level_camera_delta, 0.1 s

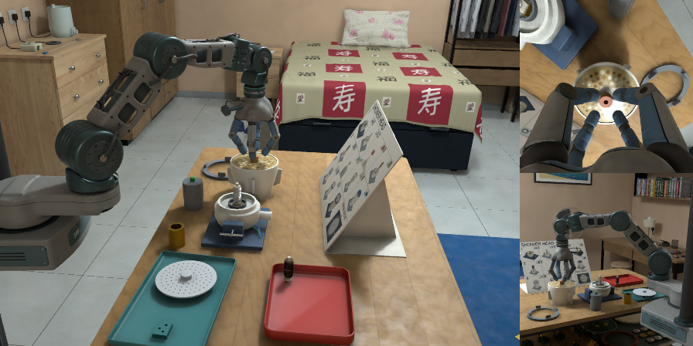R -10 538 1345, 0 100 0, 12 0 99, 39, tips 0 -29 157, 29 0 157, 0 29 157, -30 0 157. Base. Camera 675, 0 41 91, 100 -1 0

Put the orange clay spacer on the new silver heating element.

R500514499500500500501t500500500i500500500m500501500r500500500 B500500500
